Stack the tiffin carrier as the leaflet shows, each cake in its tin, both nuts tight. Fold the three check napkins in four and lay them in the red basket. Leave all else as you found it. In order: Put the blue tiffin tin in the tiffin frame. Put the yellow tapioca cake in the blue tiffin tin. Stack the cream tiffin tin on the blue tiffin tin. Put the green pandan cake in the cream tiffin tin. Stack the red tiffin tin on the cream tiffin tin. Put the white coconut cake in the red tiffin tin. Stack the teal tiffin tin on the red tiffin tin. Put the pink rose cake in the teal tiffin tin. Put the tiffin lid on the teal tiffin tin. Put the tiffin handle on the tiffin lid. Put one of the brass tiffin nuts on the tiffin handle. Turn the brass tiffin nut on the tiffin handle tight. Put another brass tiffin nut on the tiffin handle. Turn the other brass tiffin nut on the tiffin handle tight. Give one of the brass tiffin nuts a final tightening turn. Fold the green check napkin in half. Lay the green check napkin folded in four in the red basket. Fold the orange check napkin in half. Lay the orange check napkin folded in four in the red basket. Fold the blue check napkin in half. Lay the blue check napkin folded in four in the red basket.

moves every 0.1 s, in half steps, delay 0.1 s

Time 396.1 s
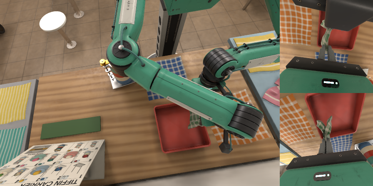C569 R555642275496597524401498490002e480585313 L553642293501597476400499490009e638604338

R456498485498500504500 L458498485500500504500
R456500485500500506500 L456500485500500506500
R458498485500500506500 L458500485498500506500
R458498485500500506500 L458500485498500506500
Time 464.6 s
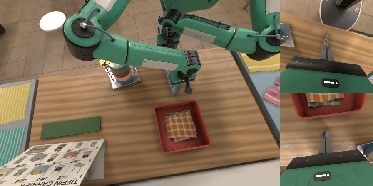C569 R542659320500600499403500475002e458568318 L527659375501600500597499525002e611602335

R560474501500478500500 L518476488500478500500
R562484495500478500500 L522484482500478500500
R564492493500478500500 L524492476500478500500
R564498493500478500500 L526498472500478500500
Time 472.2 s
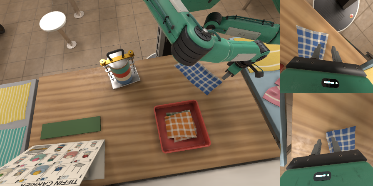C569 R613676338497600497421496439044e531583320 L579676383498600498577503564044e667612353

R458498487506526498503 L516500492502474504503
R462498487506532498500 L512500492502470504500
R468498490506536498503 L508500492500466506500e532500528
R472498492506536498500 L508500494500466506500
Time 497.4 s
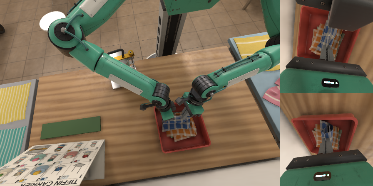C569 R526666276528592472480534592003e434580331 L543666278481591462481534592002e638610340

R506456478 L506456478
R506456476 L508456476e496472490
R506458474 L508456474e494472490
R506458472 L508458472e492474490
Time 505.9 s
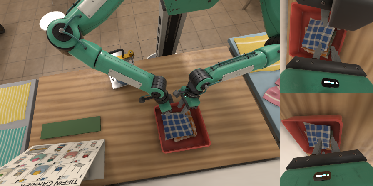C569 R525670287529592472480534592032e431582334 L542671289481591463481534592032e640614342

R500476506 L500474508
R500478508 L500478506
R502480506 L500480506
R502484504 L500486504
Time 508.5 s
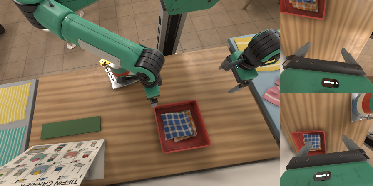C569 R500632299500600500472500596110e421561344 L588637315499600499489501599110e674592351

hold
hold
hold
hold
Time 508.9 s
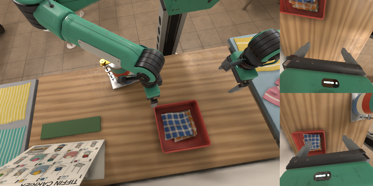C569 R500632299500600500472500596110e421561344 L587637315499600499489500599110e674592351

hold
hold
hold
hold
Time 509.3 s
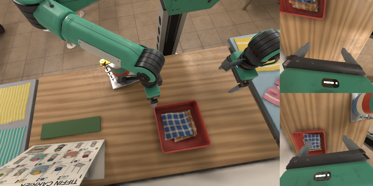C569 R500632299500600500472500596110e421561344 L587637315499600499489500599110e674592351

done
